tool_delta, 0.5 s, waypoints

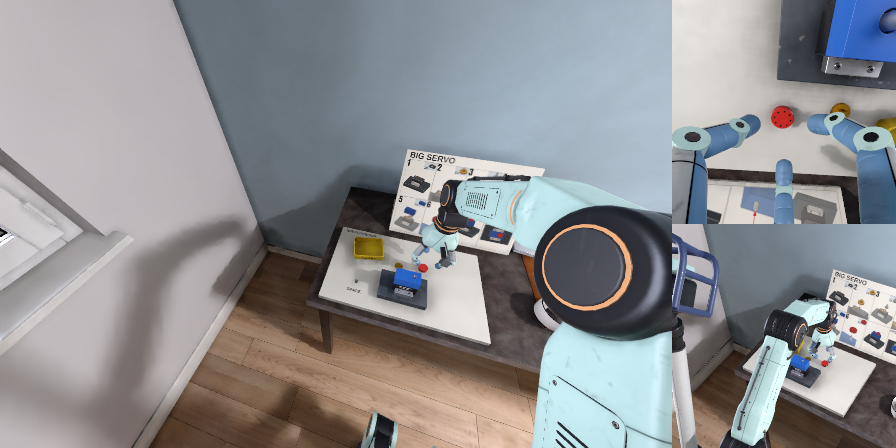R 283 583 389, -1 100 1, -75 -1 66, 52, tips 0 -34 146, 29 16 146, -30 17 146. Base. Camera 664, 0 74 68, 100 0 0

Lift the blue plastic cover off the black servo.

R568499438500500463501t500499500i500500500m500500500 B500500500
